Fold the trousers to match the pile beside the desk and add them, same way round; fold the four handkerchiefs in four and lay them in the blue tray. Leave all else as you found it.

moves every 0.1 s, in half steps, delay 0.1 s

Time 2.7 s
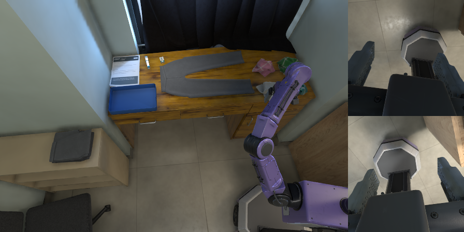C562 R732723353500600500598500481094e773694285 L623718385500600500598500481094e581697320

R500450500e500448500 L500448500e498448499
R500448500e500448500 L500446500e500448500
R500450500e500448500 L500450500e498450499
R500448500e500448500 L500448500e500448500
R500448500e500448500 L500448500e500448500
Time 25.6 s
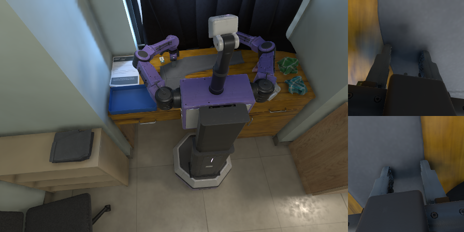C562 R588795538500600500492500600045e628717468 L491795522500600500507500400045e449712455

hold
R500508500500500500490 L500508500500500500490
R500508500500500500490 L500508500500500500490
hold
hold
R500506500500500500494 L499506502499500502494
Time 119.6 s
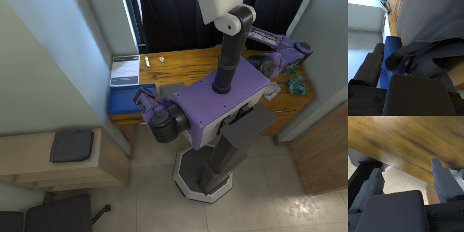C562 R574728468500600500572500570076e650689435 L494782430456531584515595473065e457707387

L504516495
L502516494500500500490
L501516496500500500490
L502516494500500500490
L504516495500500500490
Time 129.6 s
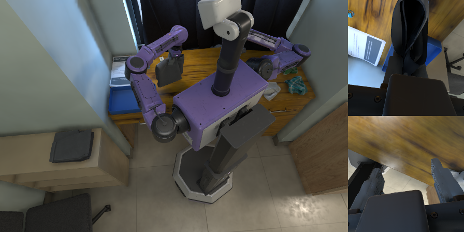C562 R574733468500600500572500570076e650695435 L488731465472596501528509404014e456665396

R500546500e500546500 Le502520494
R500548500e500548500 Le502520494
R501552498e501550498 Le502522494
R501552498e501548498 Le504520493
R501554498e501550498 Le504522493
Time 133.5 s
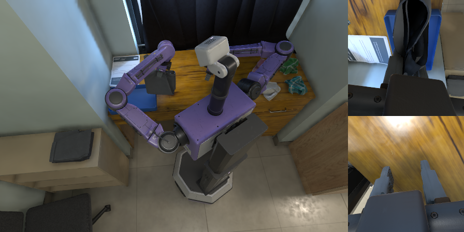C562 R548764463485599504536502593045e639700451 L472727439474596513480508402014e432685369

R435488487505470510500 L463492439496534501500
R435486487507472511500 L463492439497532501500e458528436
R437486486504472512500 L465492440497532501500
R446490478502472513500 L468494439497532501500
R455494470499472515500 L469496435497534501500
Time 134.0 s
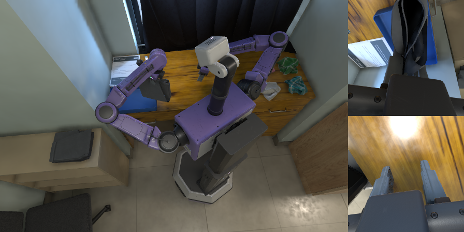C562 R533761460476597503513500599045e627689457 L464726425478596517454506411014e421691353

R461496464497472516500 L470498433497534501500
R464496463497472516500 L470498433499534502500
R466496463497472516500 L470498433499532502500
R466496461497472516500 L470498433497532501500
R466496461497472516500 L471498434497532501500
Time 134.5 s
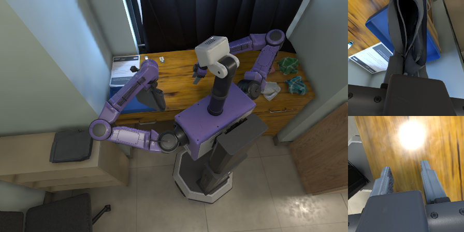C562 R525760453466594496494502600045e625689458 L458725412482596522436505423014e417696339

R466496461497472516500 L471496434497534503500e492534415
R466496461497472516500 L471498434499534502500
R466496461496472513500 L470498433499534502500
R466496461496472513500 L470498433497532501500
R466496461497474516500 L470498433497532501500
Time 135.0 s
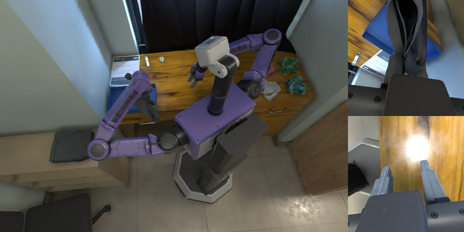C562 R518759445458590486473503596045e622690460 L452725398486596525419504441014e416703319

R468496462497474516500 L470498433497534501500
R468496462497474516500 L470496433499534502500
R468494462497472516500 L471496434499534502500
R470496465497474514500 L473496436499532502500
R478496476497482509500 L481498456499522502500
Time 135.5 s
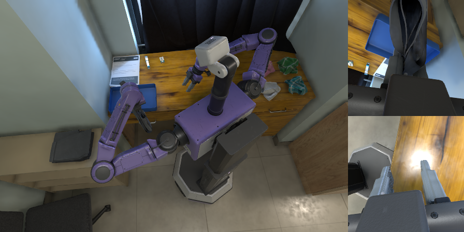C562 R510758436452584474452500588045e616691464 L445725382492596527407502464014e424708294

hold
R497500497
hold
L500500500500502500500
hold
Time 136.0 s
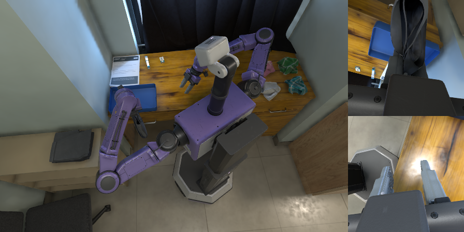C562 R508758433452582470447500585045e614691464 L443725378493596527404502470014e426709290

R501500498
hold
L502498501
hold
hold
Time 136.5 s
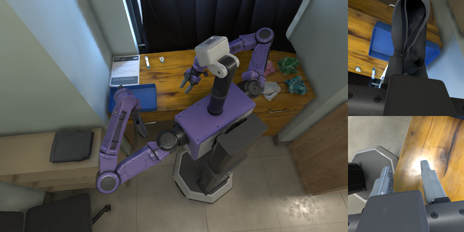C562 R508758433452582470447500585045e614691464 L443725378494596527404502471014e427709290

hold
L500498500500502500500
hold
hold
hold
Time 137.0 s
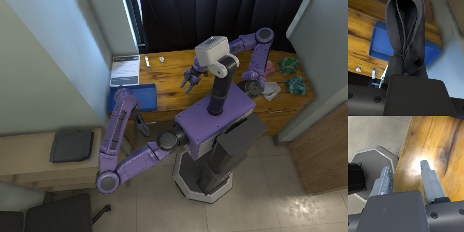C562 R508758433452582470447500585045e614691464 L443725378494596527404502471014e427709290

hold
hold
hold
hold
hold
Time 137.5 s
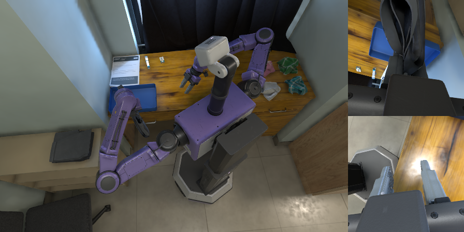C562 R508758433452582470447500585045e614691464 L443725378494596527404502471014e427709290

hold
hold
hold
hold
hold
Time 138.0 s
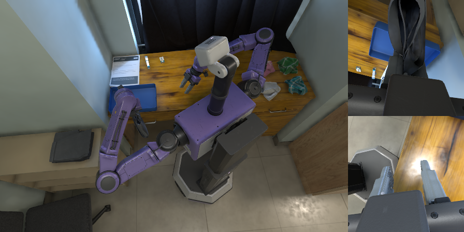C562 R508758433452582470447500585045e614691464 L443725378494596527404502471014e427709290

hold
hold
hold
hold
hold
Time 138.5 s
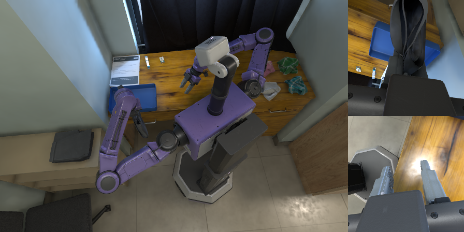C562 R508758433452582470447500585045e614691464 L443725378494596527404502471014e427709290

hold
hold
hold
hold
hold
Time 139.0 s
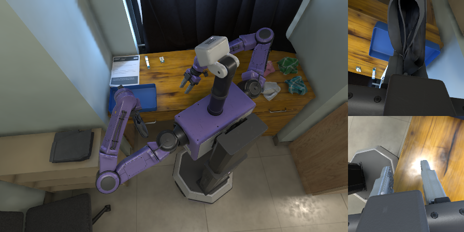C562 R508758433452582470447500585045e614691464 L443725378494596527404502471014e427709290

hold
hold
hold
hold
hold
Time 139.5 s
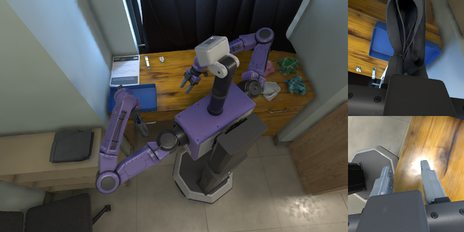C562 R508758433452582470447500585045e614691464 L443725378494596527404502471014e427709290

hold
hold
B499500504
B498500511
B496500521
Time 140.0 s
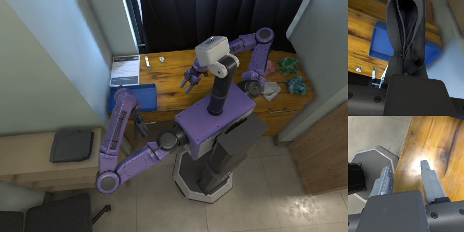C562 R508758433452582469447500585045e613691465 L443725377494596527404502471014e428709289

B494500530
B492500538
L501498496 B490500545
R499500497500498500500 B489500552
B488499558
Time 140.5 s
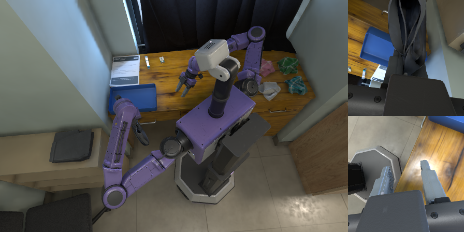C562 R501758425455582464438500578045e603691469 L442725363491596526408502460014e437709274

B486499564
L499500497 B485499569
B484499574
B484499579
R500498500 L503498499499498502500 B483499582
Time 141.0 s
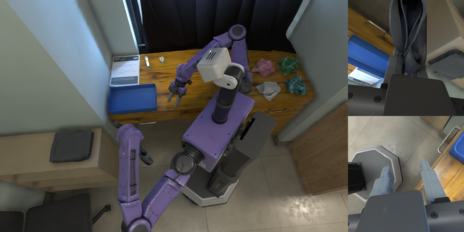C562 R488758404467582453419500558045e571691473 L449725328484596523422502438014e471709237

B482499584
B482499585
L502498501 B482498586
B482498586
B482498584
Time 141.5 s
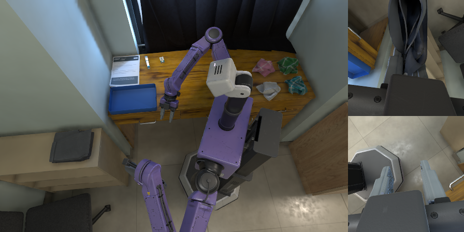C562 R481758379481582446406500534045e545691469 L465725295478596517442501418014e506709216

B482499581
B483499578
B484499575
B485499571
B486499565
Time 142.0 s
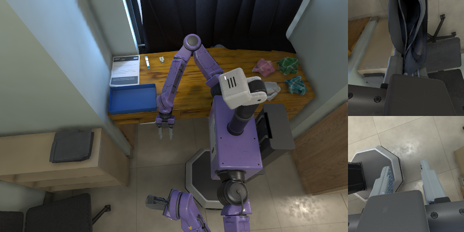C562 R483758349499582443400500502045e512691454 L493725264473596509471501404014e562709202

B488499559
B489499552
R499500502 B490499545
B492499537
L499498502 B494499530
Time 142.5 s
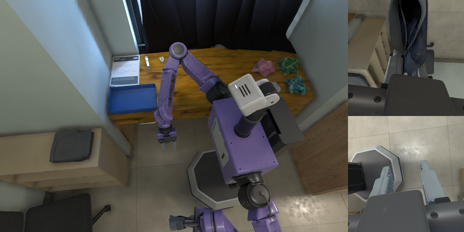C562 R488758333510582444401500484045e500691443 L514725251472596504489501401014e588709203

R499500502 B495499522
B497500513
R499500504 L497500501 B500500505
B506500501
B515500500
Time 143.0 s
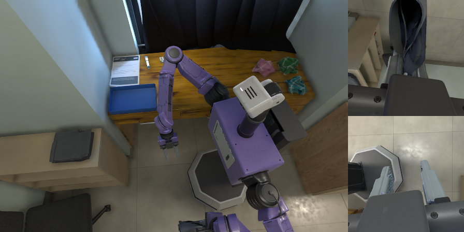C562 R490758327513582445403500477045e494691438 L522725248472596502496501400014e598709204

B525500500
L494500498 B534500501
B543500501
B551500501
B558500501
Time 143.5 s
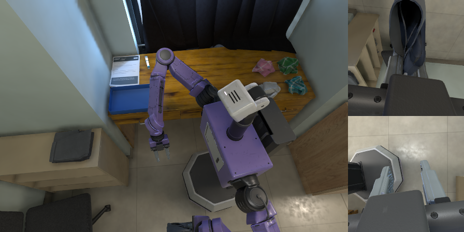C562 R474758323513582444403500477045e476691433 L505725244472596502496501400014e580709199

R498502499 B564500501
B568500500
B570500500
B570500500
B570500500
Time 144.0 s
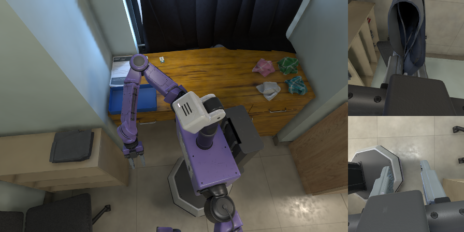C562 R440758314513582444403500477045e441691424 L471725234472596502496501400014e545709190

B569500499
B566500499
B560500499
B554500500
B547500500
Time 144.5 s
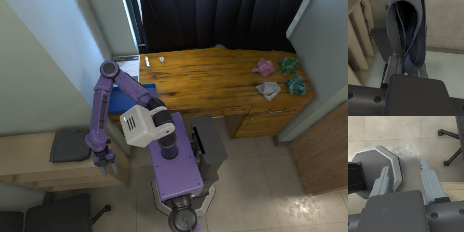C562 R406759305514582445403501477045e409691415 L437725225472596502496501400014e513709181

R504498501499502502500 B539500500
B529500500
B520500500
B510500500
hold
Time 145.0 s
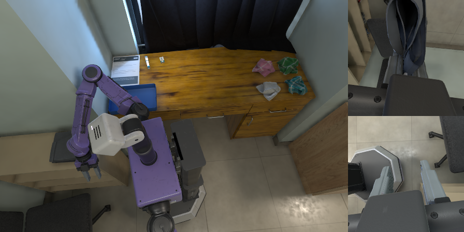C562 R390758301513582444403500478045e396691412 L422725221472596502496501400014e499709177

hold
hold
hold
hold
hold
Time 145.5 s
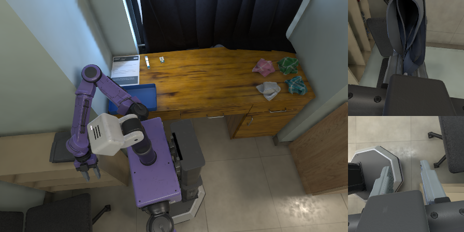C562 R391758301512582444402500478045e396691412 L422725221472596502496501400014e499709177

hold
hold
hold
hold
hold
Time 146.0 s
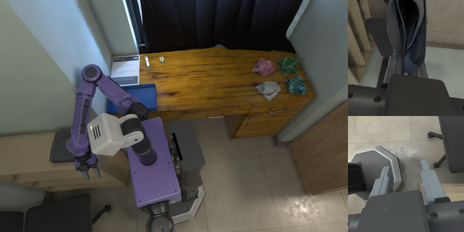C562 R391758301512582444402500478045e396691412 L422725221472596502496501400014e499709177

hold
hold
hold
hold
hold
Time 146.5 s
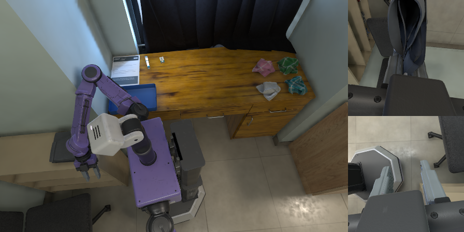C562 R391758301512582444402500478045e396691412 L422725221472596502496501400014e499709177

hold
hold
hold
hold
hold
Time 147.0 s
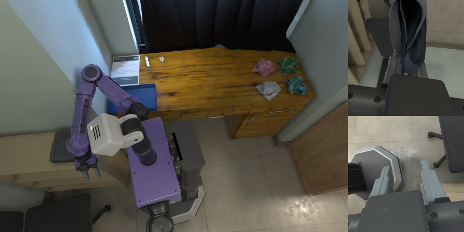C562 R391758301512582444402500478045e396691412 L422725221472596502496501400014e499709177

hold
hold
hold
hold
hold
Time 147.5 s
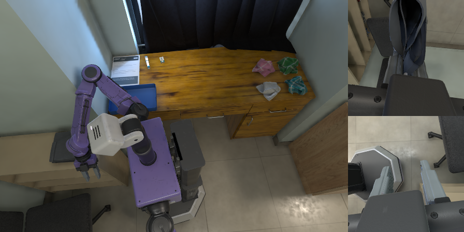C562 R391758301512582444402500478045e396691412 L422725221472596502496501400014e499709177

hold
hold
hold
B500500499
B501500494
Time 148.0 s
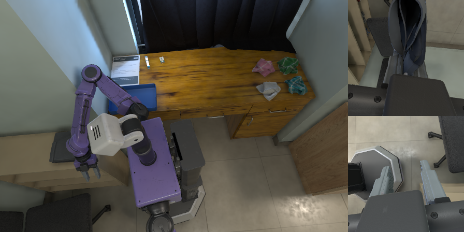C562 R391758301512582444402500478045e396691412 L422725221472596502496501400014e499709177

B502500486
B503500477
B503500469
R499500502 B504500462
L499498502 B505500455
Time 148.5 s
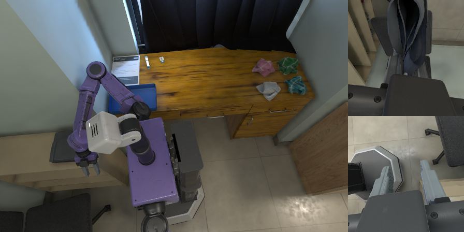C562 R389758309507582443401500487045e404691419 L413725227472596505487501401014e486709176

B506500449
R499500502 B507500442
B507500436
L499498502 B508499431
R501500503 B508499427
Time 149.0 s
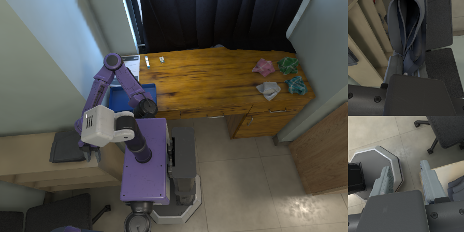C562 R387758326496582443400500506045e420691430 L394725241474596510469501405014e460709177

L499498502500502500500 B509499423
L499500502 B509499420
B510499417
B510499415
B510499414
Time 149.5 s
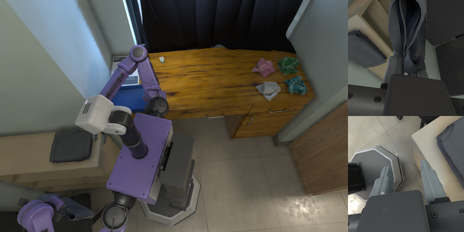C562 R390758353480582446406500535045e452691442 L373725269478596517442501418014e418709188

B510499414
B510499415
B509499417
B509499419
B509499421
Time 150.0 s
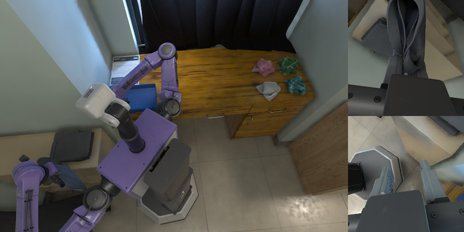C562 R402758378465582455421500562045e488691444 L360725304484596523420501440014e377709213

B509499424
B508499429
B507499434
B507499439
B506499445
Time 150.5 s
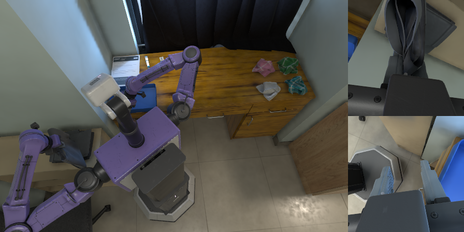C562 R418758396454582466440500580045e519691437 L358725336491596526407501463014e350709244

L501498498 B505499452
B505499459
B504499465
B503499473
R498500499 B502499481
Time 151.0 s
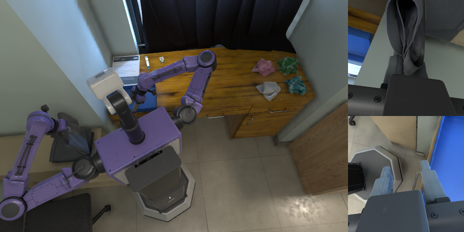C562 R430758405449582474454500589045e537691428 L360725355495596528402501479014e338709267

B501499489
L499498497
hold
hold
hold
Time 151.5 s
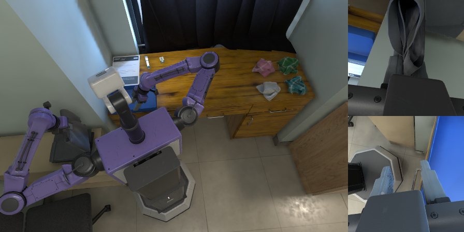C562 R432758406448582475456500590045e541691426 L361725357496596528402501481014e336709272

R500500500
hold
hold
B500500500
hold
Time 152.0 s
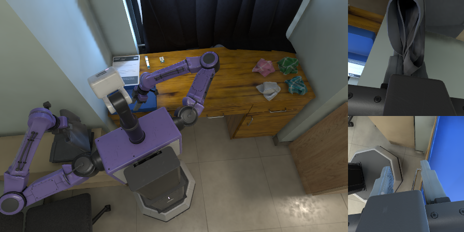C562 R432758406448582475456500590045e541691426 L361725357496596528402501481014e336709272

hold
hold
hold
hold
hold
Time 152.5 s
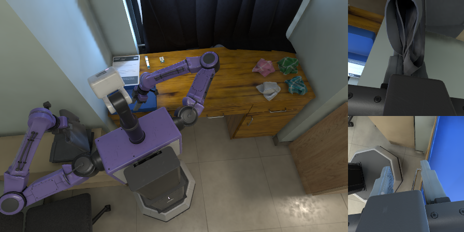C562 R432758406448582475456500590045e541691426 L361725357496596528402501481014e336709272

hold
hold
hold
hold
hold
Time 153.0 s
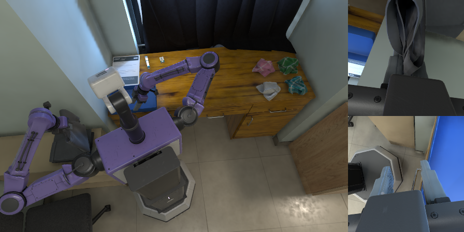C562 R432758406448582475456500590045e541691426 L361725357496596528402501481014e336709272

L498510506501502492500
L496524513501502485500
L492534518503502480500
L492536518503502478500
L492536512502502482500
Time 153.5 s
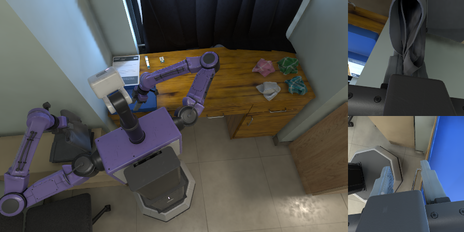C562 R432758406448582475456500590045e541691426 L360730360506596528402511482014e337710270

L492536506503502486500
L494538500501502490500
L488538498501502490500
L468532496501500484500
L444524496502500475500
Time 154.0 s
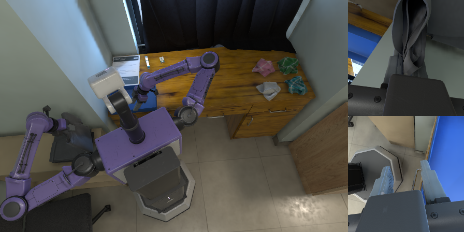C562 R432758406448582475456500590045e541691426 L358737361514595529403520483014e339711266

L427520493504500470500
L420520493504500468500
L427526493504500470500
L434530495502500469500
L441536495502500469500
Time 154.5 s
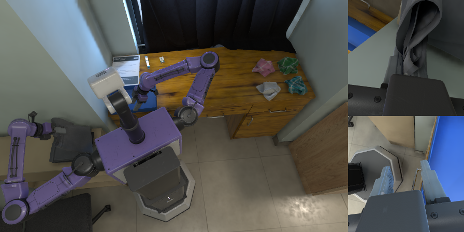C562 R432758406448582475456500590045e541691426 L343742359534589531410541483014e342713262

L441538495504500470500
L441538495504500470500
L442536496503500472500
L461524498503500480500
L480512497
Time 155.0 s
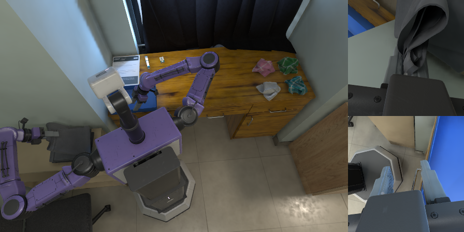C562 R432758406448582475456500590045e541691426 L330751358554577532422561484014e339713266

L496502499501500496500
hold
hold
hold
L500500500501500498500
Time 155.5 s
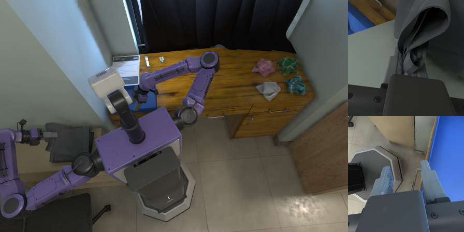C562 R432758406448582475456500590045e541691426 L329751358555577533423562485014e339713266

hold
hold
hold
hold
hold
hold
hold
hold
hold
hold
hold
hold
hold
hold
L500498500
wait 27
L485520499501500490500
L471542499503500480500
